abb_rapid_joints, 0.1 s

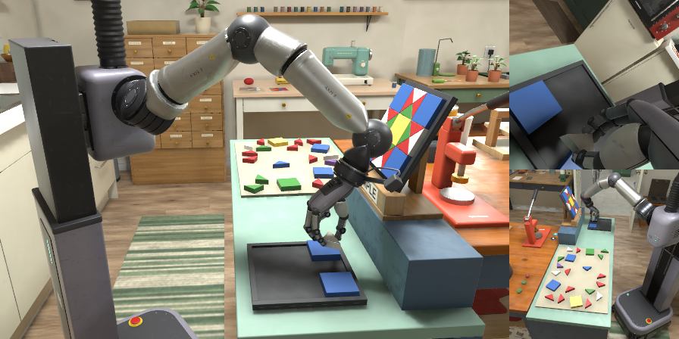R joints 144 40 -49 77 -12 -75 151, 245 -573 871, 12 -6 -99, -89 43 -13, 18, tips 13 23 105, 20 53 105, 5 54 105, -8 36 47. Torso joints 702. Base. Camera -267 -1042 1269, 55 76 -36, 81 -59 0
MoveAbsJ [144.2,40.0,-48.5,77.3,-11.6,-75.4,150.8], vmax, fine, tool0;
g_MoveTo 17.9;
Set_thumb [13.4,23.2,104.5];
Set_index [20.1,53.2,105.0];
Set_middle [5.4,54.2,104.8];
Set_ring [-8.4,36.1,46.7];
Set_torso [701.8];
Set_base [0.0,0.0,0.0];

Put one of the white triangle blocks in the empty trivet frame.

MoveAbsJ [138.6,45.8,-46.1,67.8,-8.3,-78.2,155.0], vmax, fine, tool0;
g_MoveTo 3.3;
Set_thumb [13.9,34.1,101.6];
Set_index [19.3,48.4,104.0];
Set_middle [5.3,49.6,103.0];
Set_ring [-8.4,36.1,46.6];
Set_base [0.1,0.1,0.0];
